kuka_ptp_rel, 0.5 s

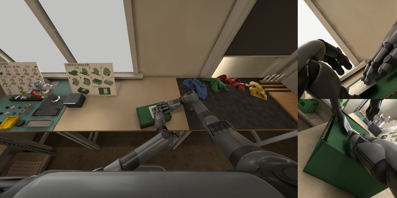R joints 34 21 -13 29 -97 81 60, 549 -159 838, -1 26 -97, -11 96 26, 29, tips 58 103 74, 33 142 97, 6 154 100, -22 144 97. L joints 2 1 -58 93 102 71 -96, 479 -65 917, 69 16 -71, -69 -14 -71, 50, tips 17 -13 123, 27 -80 125, 6 -80 124, -16 -80 121. Torso joints 801. Base. Head 0 52. Camera 123 0 1548, 62 0 -79, 0 -100 0

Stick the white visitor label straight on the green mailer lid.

R: GRIP(13.8)
R: SET_index({index_x -0.1, index_y 0.9, index_z -0.4})
R: SET_middle({middle_x 0.0, middle_y -1.5, middle_z 1.8})
R: SET_ring({ring_x 0.1, ring_y -1.2, ring_z 0.3})
L: PTP_REL {A1 -0.54, A2 -0.04, A3 -0.55, A4 0.42, A5 -0.44, A6 0.41, A7 -0.10}
L: GRIP(50.0)
